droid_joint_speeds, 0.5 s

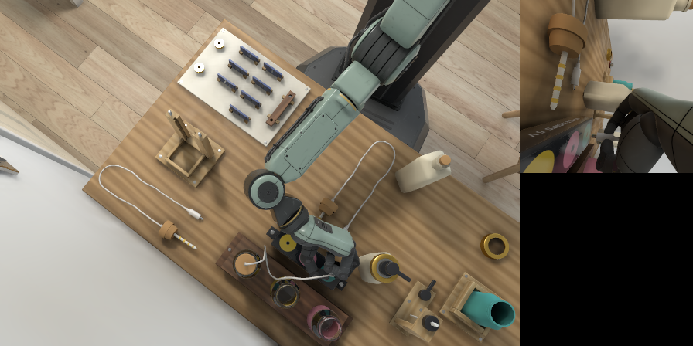R joints 15 16 68 68 -87 -160, 636 85 69, 70 47 -54, -50 86 10, 0, tips 21 43 128, 24 68 131, 8 55 75, -14 52 67. Torso joints 736. Camera 669 -71 1032, -17 -9 -98, -46 89 0

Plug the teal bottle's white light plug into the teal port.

[0.01, 0.08, -0.20, 0.05, -0.02, -0.01, 1.00, 0.000, 0.000, 0.000, 0.000, 0.000, 0.000, 0.000, 0.000, 0.000, 0.000, 0.000, 0.000, 0.000]
